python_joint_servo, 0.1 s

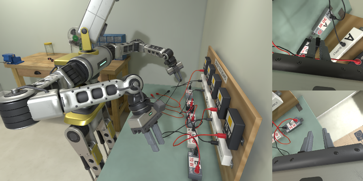R joints 123 77 -117 117 74 -78 62, 452 -380 1083, 44 -17 -88, -36 -93 0, 27. L joints 85 70 -90 103 -115 68 152, 518 383 1003, 46 13 -88, 80 38 47, 12. Torso joints 465. Base. Camera 491 -785 1474, -22 87 -44, 97 24 -3
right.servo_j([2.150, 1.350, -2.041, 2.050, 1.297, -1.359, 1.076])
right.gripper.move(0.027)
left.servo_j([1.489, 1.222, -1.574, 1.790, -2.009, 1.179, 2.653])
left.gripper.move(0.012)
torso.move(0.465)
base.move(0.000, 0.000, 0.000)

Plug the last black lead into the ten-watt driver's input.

right.servo_j([2.149, 1.349, -2.041, 2.050, 1.295, -1.357, 1.077])
left.servo_j([1.493, 1.184, -1.586, 1.726, -1.920, 1.066, 2.691])
left.gripper.move(0.000)
